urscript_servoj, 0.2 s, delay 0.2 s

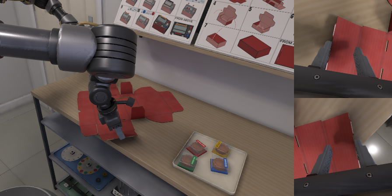R joints 87 25 -123 108 -52 -33 -2, 520 -197 847, 36 1 -93, -17 -98 -7, 46. L joints 85 39 -124 98 -28 -27 -49, 596 265 847, 49 -14 -86, -16 -98 7, 46. Torso joints 795. Base. Camera 269 -829 1417, 42 74 -52, 89 -45 7
servoj([1.5222, 0.4449, -2.1535, 1.8794, -0.9126, -0.5706, -0.0334]) # right
rq_move(147) # right
servoj([1.4814, 0.6870, -2.1568, 1.7117, -0.4957, -0.4759, -0.8615]) # left
rq_move(147) # left
set_torso([0.795])
set_base([0.000, 0.000, 0.0000])

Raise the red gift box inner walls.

servoj([1.5536, 0.4325, -2.1263, 1.9089, -0.9495, -0.5504, 0.0136]) # right
rq_move(151) # right
servoj([1.5149, 0.6837, -2.1359, 1.7556, -0.5429, -0.4729, -0.8183]) # left
rq_move(151) # left
set_base([0.000, 0.000, 0.0003])
